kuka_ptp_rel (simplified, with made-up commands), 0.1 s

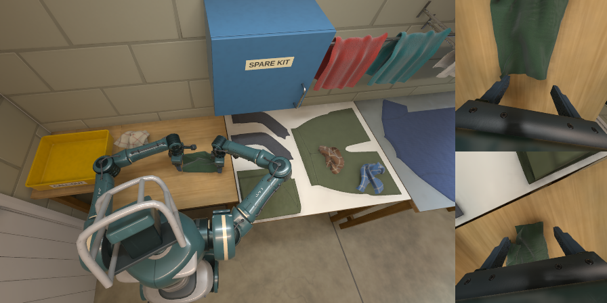R joints 113 49 -119 109 -79 74 -29, 436 -225 66, 0 0 -100, -99 11 0, 88. L joints 87 11 -87 84 87 -93 -23, 461 -12 66, 0 1 -100, -99 11 0, 84. Torso joints 322. Base. Camera -56 -201 1080, 49 -6 -87, -9 -100 2

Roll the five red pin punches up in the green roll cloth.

R: PTP_REL {A1 -0.51, A2 -0.18, A3 -0.14, A4 -0.15, A5 -0.38, A6 -0.45, A7 0.09}
L: PTP_REL {A1 -0.38, A2 -0.29, A3 -0.23, A4 -0.03, A5 -0.34, A6 0.31, A7 0.21}
